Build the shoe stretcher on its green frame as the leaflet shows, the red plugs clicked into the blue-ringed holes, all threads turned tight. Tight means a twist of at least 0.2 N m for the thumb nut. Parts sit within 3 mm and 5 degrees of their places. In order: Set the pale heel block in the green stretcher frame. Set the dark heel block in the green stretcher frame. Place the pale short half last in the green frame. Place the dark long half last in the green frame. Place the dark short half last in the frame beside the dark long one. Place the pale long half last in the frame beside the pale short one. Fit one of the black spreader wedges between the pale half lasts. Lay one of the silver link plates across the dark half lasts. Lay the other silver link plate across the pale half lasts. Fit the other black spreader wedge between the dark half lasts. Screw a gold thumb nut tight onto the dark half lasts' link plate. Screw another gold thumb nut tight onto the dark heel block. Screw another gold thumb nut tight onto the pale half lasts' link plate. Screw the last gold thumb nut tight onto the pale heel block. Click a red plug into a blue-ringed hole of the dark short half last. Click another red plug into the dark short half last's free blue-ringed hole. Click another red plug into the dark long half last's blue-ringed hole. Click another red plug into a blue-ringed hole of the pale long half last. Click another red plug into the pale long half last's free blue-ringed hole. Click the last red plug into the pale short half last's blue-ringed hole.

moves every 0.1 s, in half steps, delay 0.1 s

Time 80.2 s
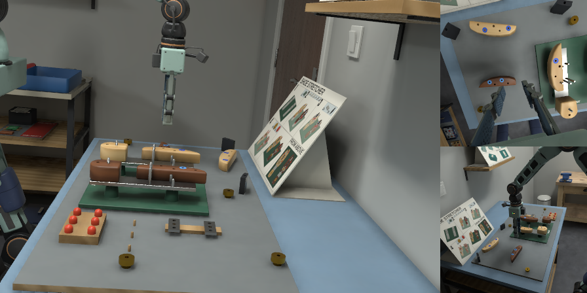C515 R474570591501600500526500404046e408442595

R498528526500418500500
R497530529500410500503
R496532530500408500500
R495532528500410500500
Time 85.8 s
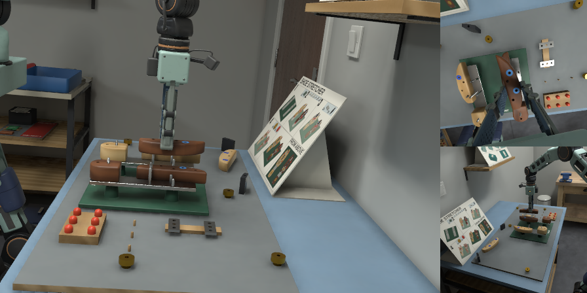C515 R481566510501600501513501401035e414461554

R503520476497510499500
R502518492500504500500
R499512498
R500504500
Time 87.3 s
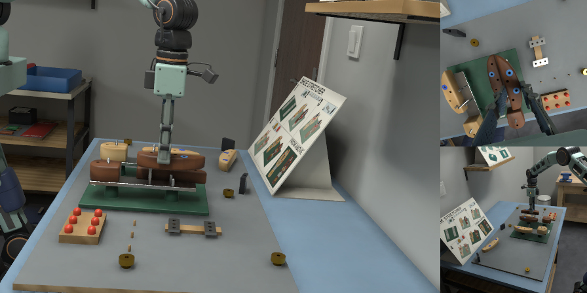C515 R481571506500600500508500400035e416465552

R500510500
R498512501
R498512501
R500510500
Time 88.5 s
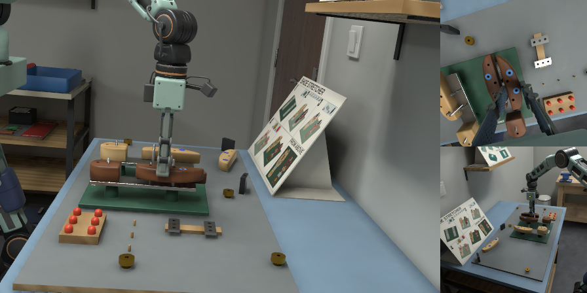C515 R481578506500600500508500400035e417468551

R500510500
R500510500
R500510500
R500508500
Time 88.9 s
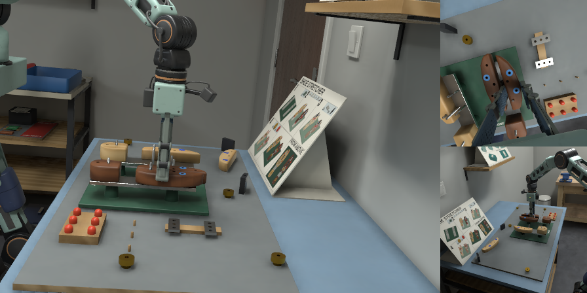C515 R481581506500600500508500400035e418470551

hold
hold
R500500500500500500510
R500500500500500500505
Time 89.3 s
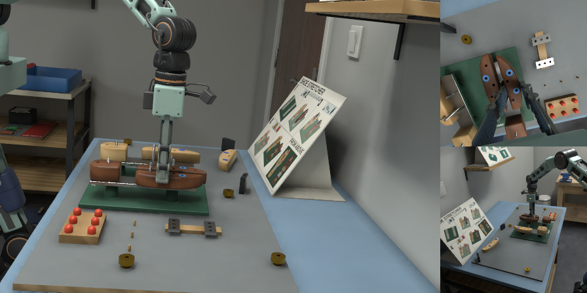C515 R481581506501600500508500400039e418470551

R500498500
hold
hold
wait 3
R500484500
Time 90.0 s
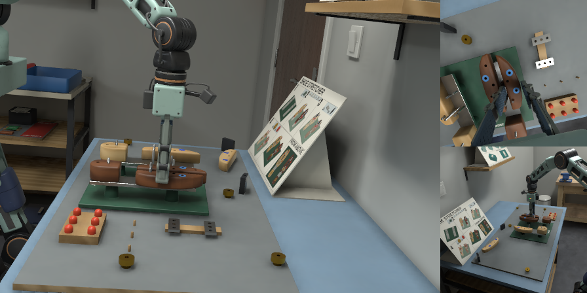C515 R481581506500600500508500400041e418469551

R503468505500504500500
R516462537500520500500
R529466573500538500503
R539476600500552500500
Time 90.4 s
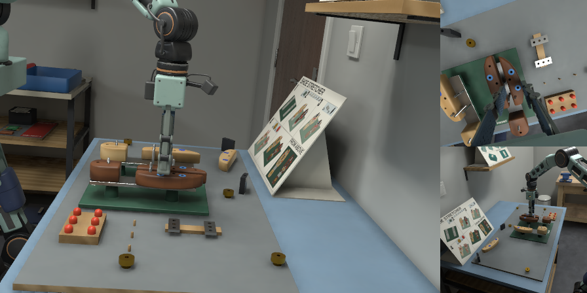C515 R483575512501600500498500400041e418464557

R543490611500560500500
R544500615498562501500
R546504618500562500500
R546506618500562500500e526510581
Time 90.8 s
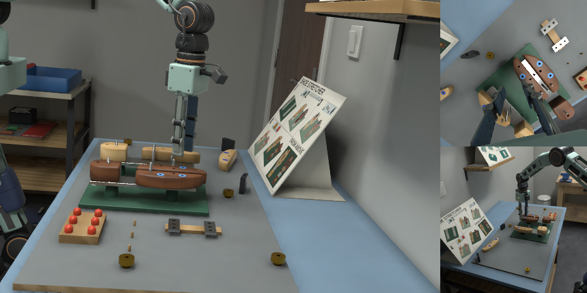C515 R492573536501600499455500411044e423462574

R544508615500562500503e526516581
R548510617500562500500
R547510616500562500503
R544512615500562500500
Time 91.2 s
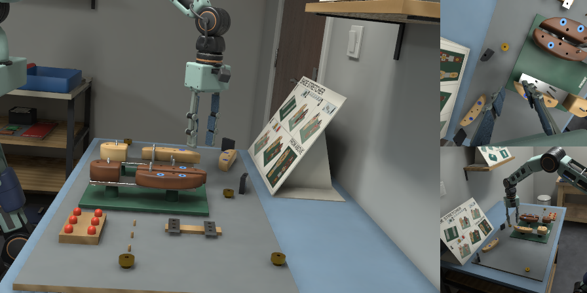C515 R502574562501600499419500441048e428467591

R545512616499562498500
R545516616501562497500
R545518612502560499503
R541522601500554500500
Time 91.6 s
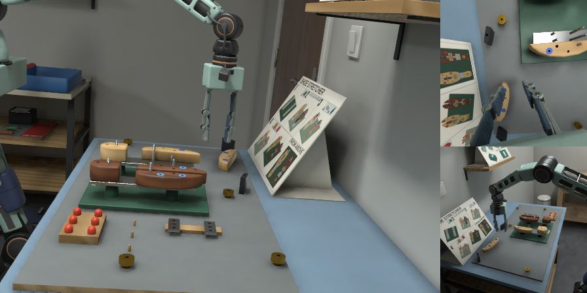C515 R511577588501600499401501483049e431477605

R534526586499546498500
R526526564501536497500
R518526545501524497500
R511524524502514499500
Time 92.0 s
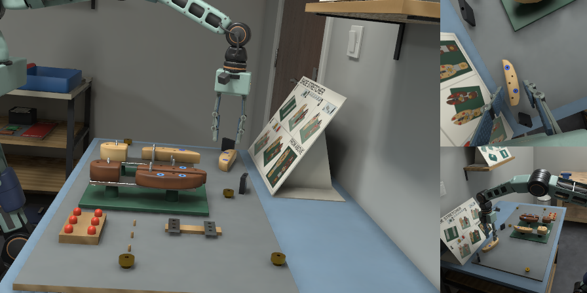C515 R517583605501600499401501515051e434487611

R506520511
R503514501
hold
R500502500
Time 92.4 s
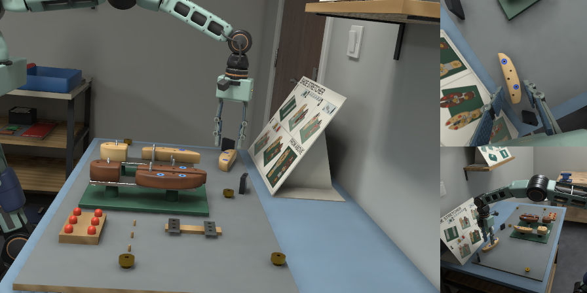C515 R518587607501600500402501519051e434490611

hold
hold
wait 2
R501514502
R500528504500500500496
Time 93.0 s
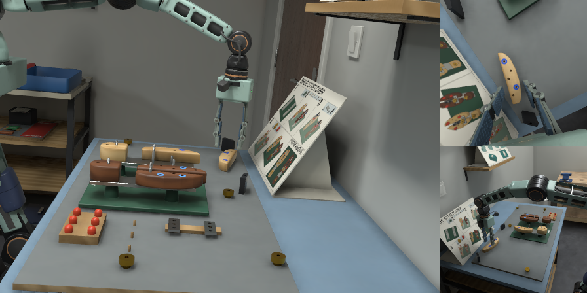C515 R518587607501600500402501519051e434491611

R499532503
R501526502
R502516499
R500510500
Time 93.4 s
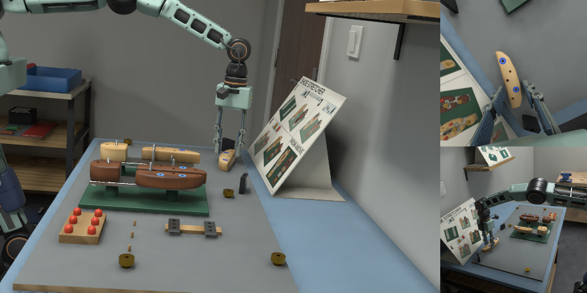C515 R518593608501600500402501519047e435495611

hold
hold
hold
R500500500502500499478
hold
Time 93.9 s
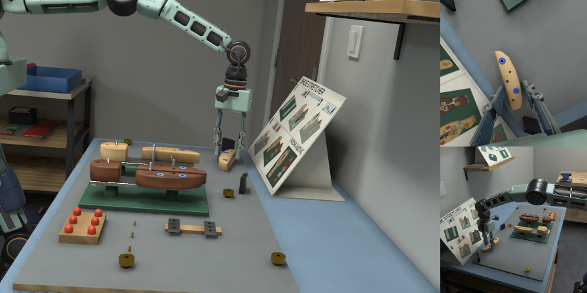C515 R518594608501600500402501519047e435494611

hold
R500500500
hold
hold
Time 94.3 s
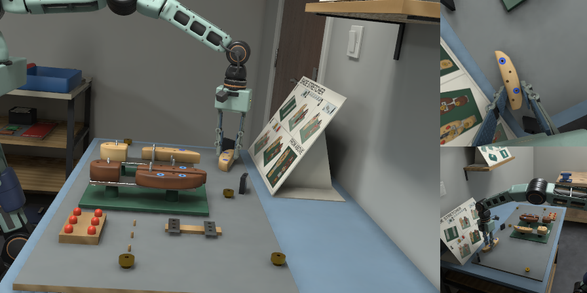C515 R518594608501600501402501519036e435494611

hold
hold
R499486498
R495468491500494500500
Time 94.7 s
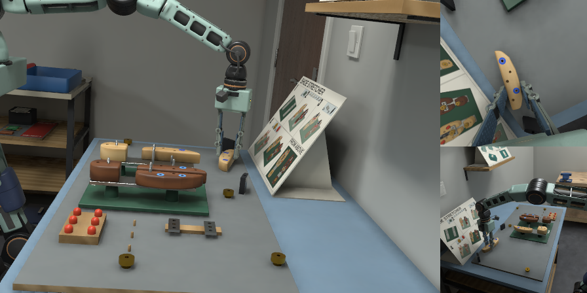C515 R518594608501600501402501519036e435493611

R479452470500474500500
R463444445498454501500
R449450423498436501500
R438458408499422503500
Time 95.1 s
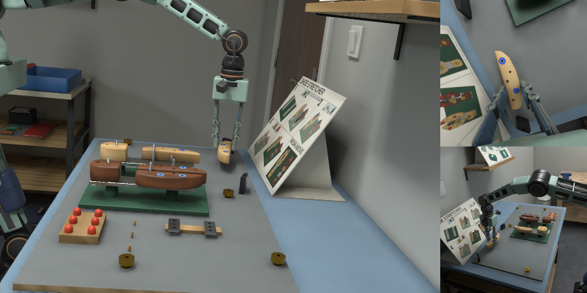C515 R513583599502600500400502494035e431477608

R435466401501418502500
R435468401501418502500
R436470403498416501500
R436468403498416501500
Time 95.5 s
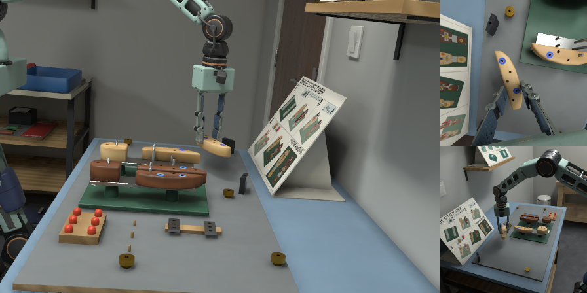C515 R499576578502600501422502438035e424461594

R435468401499416503500
R437470405501420502500
R445476416501428502500
R452480428498438501500
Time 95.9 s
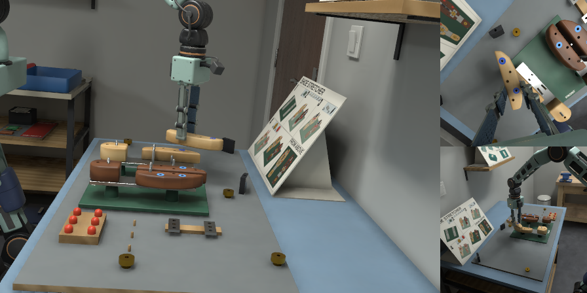C515 R486570556502600501472501404035e415451579

R463488445498452501500
R473496458500464500500
R484508475500478500500
R493512488500490500500
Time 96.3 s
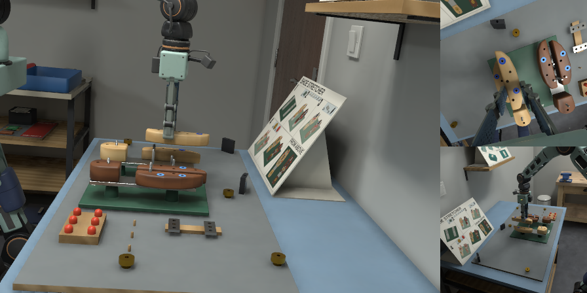C515 R479568545501600501505500400036e411449572

R498510496498496501500
hold
R500502500
hold
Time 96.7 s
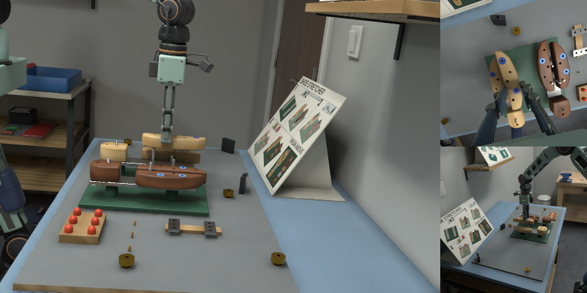C515 R478570544501600500508500400036e412449572

hold
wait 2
R500502500
R499506498
R499508498
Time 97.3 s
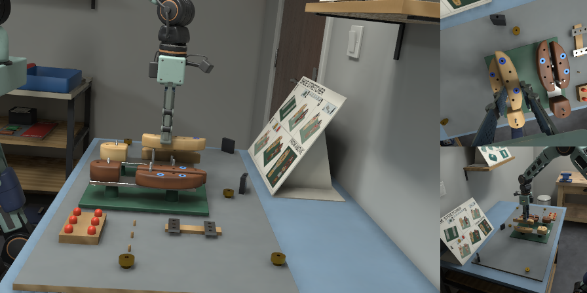C515 R478571544501600500508500400036e412450572

R499508498
R500508500
R500510500
R500510500
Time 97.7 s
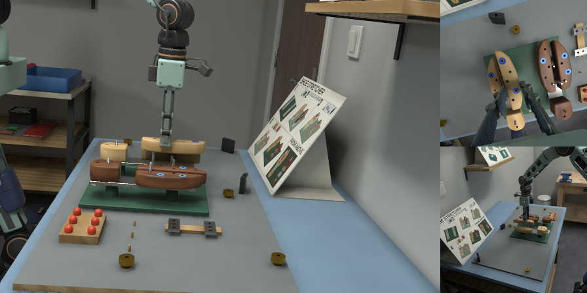C515 R478573544501600500508500400036e413451572

R500510500
R500510500
R500510500
R500510500
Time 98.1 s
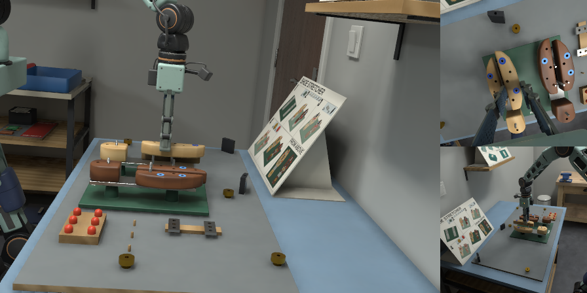C515 R478575544501600500508500400036e414452571

R500510500
R500512500
R500510500
R500510500
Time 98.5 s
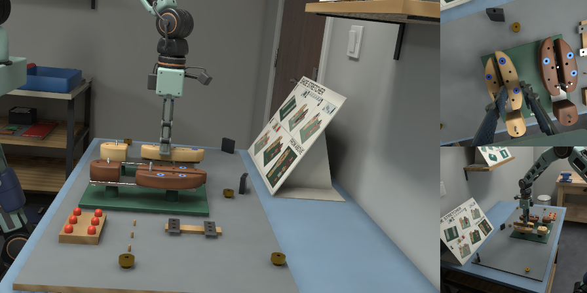C515 R478578544501600500508500400036e415453571

R500510500
R500512500
R500512500
R500510500
